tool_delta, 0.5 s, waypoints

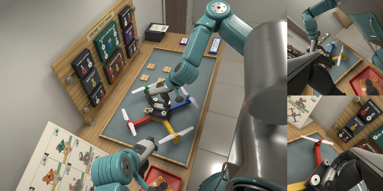R -9 665 527, 0 100 0, -93 0 36, 38, tips 15 20 124, 24 73 126, 6 74 125. L -55 596 238, 0 100 0, -40 0 -92, 96, tips 15 12 123, 21 -104 125, 4 -106 125. Base. Camera 778, -8 75 66, 99 11 0

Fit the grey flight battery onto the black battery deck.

R500499496500499500529t501485500i500515500m500514500 L500500499t500500500i500499500m500501500 B500500500
